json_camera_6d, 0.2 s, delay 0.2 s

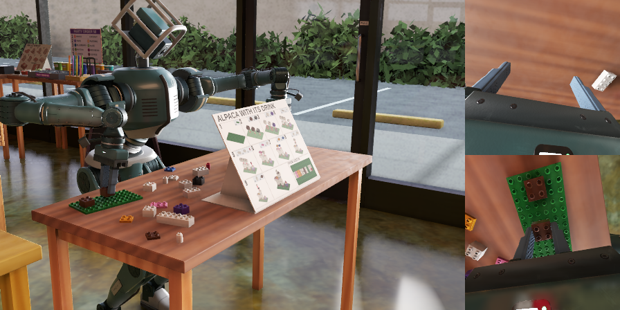R -366 97 1490, -13 98 12, -72 -17 68, 30. L 180 -107 2028, -1 97 24, -64 18 -75, 110. Base. Camera 503, 1 -97 -24
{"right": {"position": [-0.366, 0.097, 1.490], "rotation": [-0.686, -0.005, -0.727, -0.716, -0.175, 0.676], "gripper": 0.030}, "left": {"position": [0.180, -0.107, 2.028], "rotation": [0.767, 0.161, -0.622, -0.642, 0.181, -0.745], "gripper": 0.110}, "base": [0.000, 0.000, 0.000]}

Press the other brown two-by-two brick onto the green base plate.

{"right": {"position": [-0.367, 0.102, 1.491], "rotation": [-0.685, -0.003, -0.728, -0.717, -0.174, 0.675], "gripper": 0.001}, "left": {"position": [0.180, -0.107, 2.028], "rotation": [0.767, 0.161, -0.622, -0.642, 0.181, -0.745], "gripper": 0.110}, "base": [0.000, 0.000, 0.000]}
